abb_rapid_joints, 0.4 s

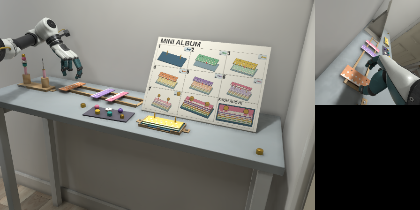R joints 31 6 67 -32 -105 97, 486 -385 72, 0 -1 -100, -29 -96 1, 62, tips 16 8 124, 24 85 125, 6 85 125, -10 40 66, -22 39 59. Torso joints 416. Base. Camera -613 -917 390, 93 11 -36, 14 -99 4
MoveAbsJ [30.6,5.8,67.3,-32.5,-105.0,97.3], vmax, fine, tool0;
g_MoveTo 61.7;
Set_thumb [15.5,8.3,124.4];
Set_index [24.2,84.8,125.5];
Set_middle [6.0,85.1,125.3];
Set_ring [-9.7,40.3,66.0];
Set_little [-21.6,39.2,59.0];
Set_torso [416.4];
Set_base [0.0,0.0,0.0];

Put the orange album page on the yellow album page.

MoveAbsJ [31.5,5.2,65.0,-32.6,-105.1,100.0], vmax, fine, tool0;
g_MoveTo 61.8;
Set_index [24.2,84.6,125.5];
Set_middle [5.9,85.7,125.3];
Set_ring [-9.8,40.3,65.3];
Set_little [-21.4,39.2,59.1];
